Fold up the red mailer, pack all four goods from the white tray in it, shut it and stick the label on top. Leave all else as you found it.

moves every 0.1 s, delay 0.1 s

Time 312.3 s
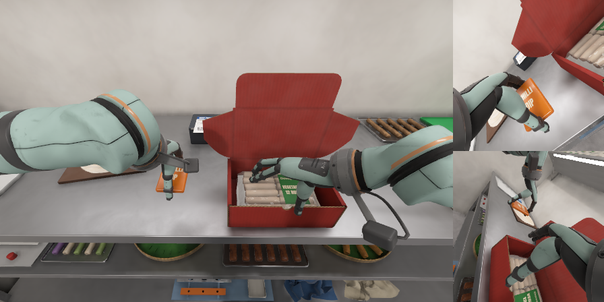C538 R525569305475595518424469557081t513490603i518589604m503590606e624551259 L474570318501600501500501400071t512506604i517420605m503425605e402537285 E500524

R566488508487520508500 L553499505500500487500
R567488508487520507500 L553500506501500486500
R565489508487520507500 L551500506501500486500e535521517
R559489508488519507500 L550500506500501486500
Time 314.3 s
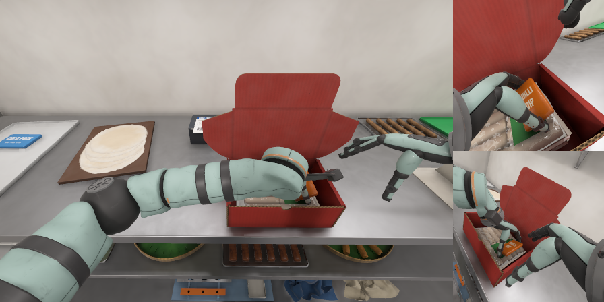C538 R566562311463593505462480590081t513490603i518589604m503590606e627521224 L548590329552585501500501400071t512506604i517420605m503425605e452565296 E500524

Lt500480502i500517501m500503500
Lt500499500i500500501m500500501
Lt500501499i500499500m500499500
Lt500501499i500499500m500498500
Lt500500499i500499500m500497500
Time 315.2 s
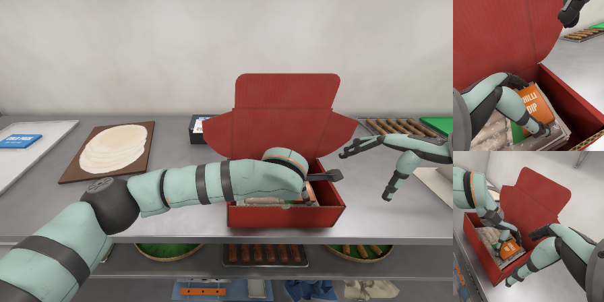C538 R566562311463593505462480590081t513490603i518589604m503590606e627521224 L548590329552585501500501400081t512514601i518411604m504416606e452565296 E500524

Lt497507496i500495497m499485493
Lt498501500i500497498m500498499
Lt499497502m500505502
Lt501496502
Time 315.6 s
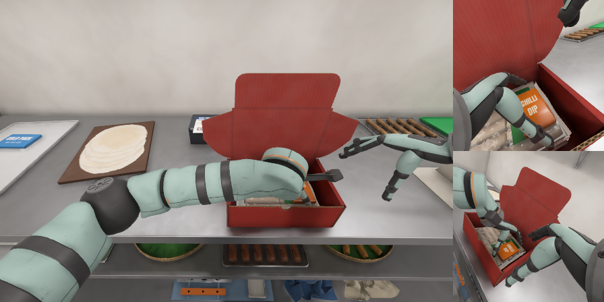C538 R566562311463593505462480590081t513490603i518589604m503590606e627521224 L548591329552585501500501400081t512523596i517405602m503399600e451565296 E500524

Lt500496503m500503501
Lt500497502
Lm500501500
L496492499
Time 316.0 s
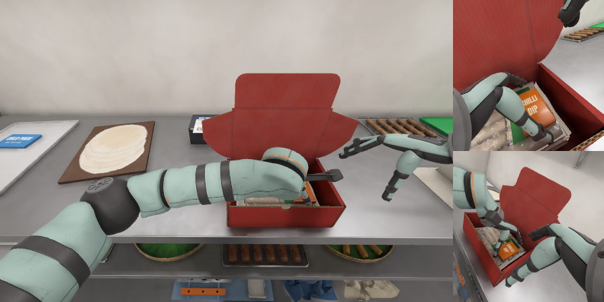C538 R566562311463593505462480590081t513490603i518589604m503590606e627521224 L548591329552585501500501400081t513519599i517404601m503402601e451565296 E500524

L492482499
L486473498
L481467497
L473466494
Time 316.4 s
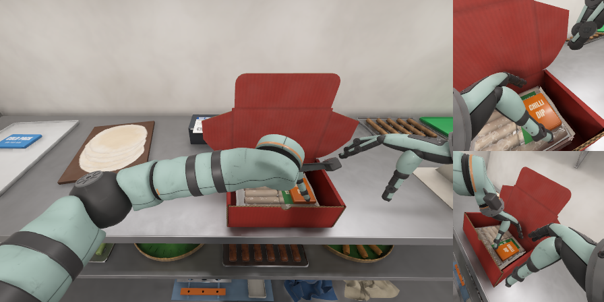C538 R565562311463593505462480590081t513490603i518589604m503590606e626521224 L543580328553585501500501400081t513518599i517404601m503402601e447560297 E500524

L465467491500500502500
L457473488500500506500
L449484486500500511500
L444491484499500514500
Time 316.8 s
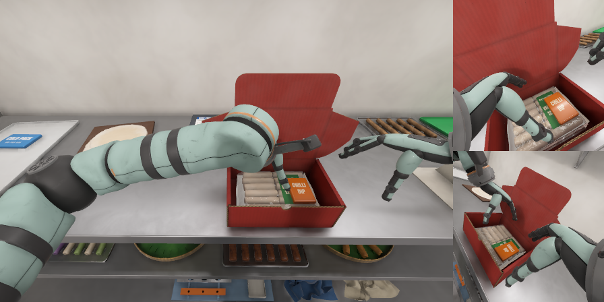C538 R566562311463593505462480590081t513490603i518589604m503590606e627521224 L525570324545589502500502400081t513518599i517404601m503402601e432552298 E500524

L443493483499500515500
L443494483499500515500
L443495483499500515500
L443495483499500515500
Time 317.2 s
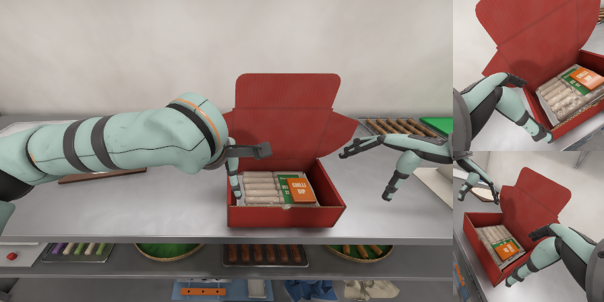C538 R566562311463593505462480590081t513490603i518589604m503590606e627521224 L503568318528596502500502400081t513518599i517404601m503402601e419544295 E500524

L443495484499500515500
L443495484499500515500
L443495483499500515500
L456496487499500511500
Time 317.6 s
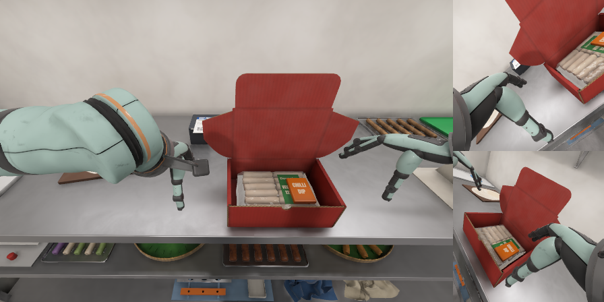C538 R566562311463593505462480590081t513490603i518589604m503590606e627521224 L474567311505600502499502400081t513518599i517404601m503402601e397533282 E500524

L479498493499500506500
hold
hold
hold
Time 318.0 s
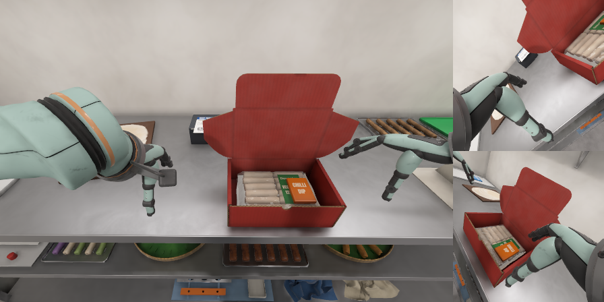C538 R566562311463593505462480590081t513490603i518589604m503590606e627521224 L469567309500600502499502400081t513518599i517404601m503402601e394532279 E500524

B500502500
L498498498 B501508500
B503517500
B505525500
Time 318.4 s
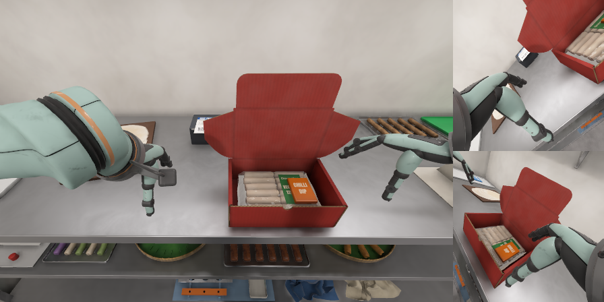C538 R565562312463593506462480590081t513490603i518589604m503590606e626521224 L468566309499600502499502400081t513518599i517404601m503402601e393532279 E500524

B506533499
B507541499
B508548500
B508554500
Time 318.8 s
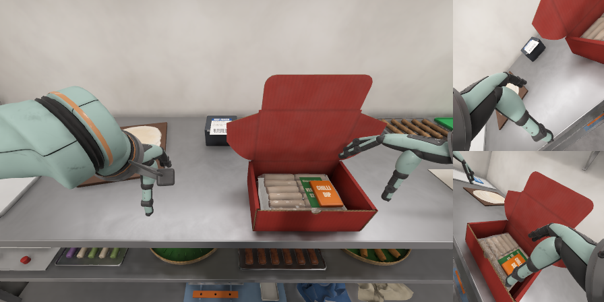C538 R565562311463593505462480590081t513490603i518589604m503590606e626521224 L468567309499600501499501400081t513518599i517404601m503402601e393532279 E500524

B509559499
B511563499
B511566500
B511568500
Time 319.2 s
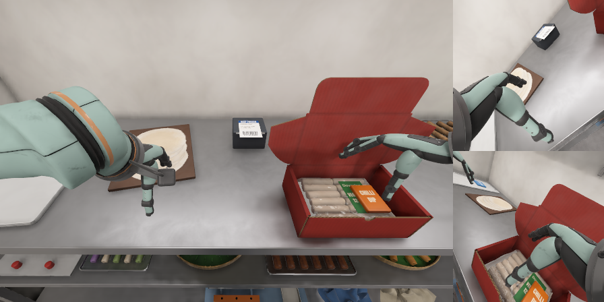C538 R566562312463593505462480590081t513490603i518589604m503590606e627521224 L468567309499600501499501400081t513518599i517404601m503402601e394532279 E500524

B511568499
B511567499
B511565500
B510562500
